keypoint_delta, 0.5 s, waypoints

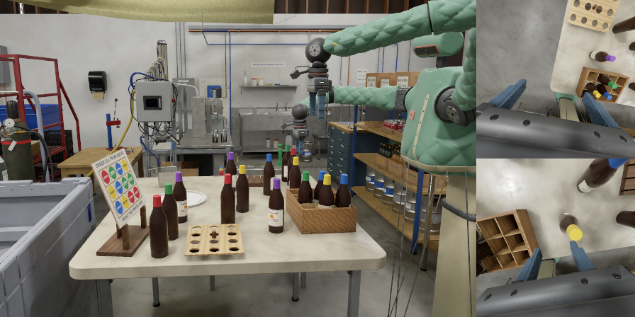R 324 382 2049, 0 100 -1, -11 1 99, 55. L 269 121 1348, 0 100 0, -4 0 100, 110. Base. Camera 667, 0 20 98, 100 1 0

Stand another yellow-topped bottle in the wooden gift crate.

R490510547499500502501500502 L500500500500500500500500500 B500500500
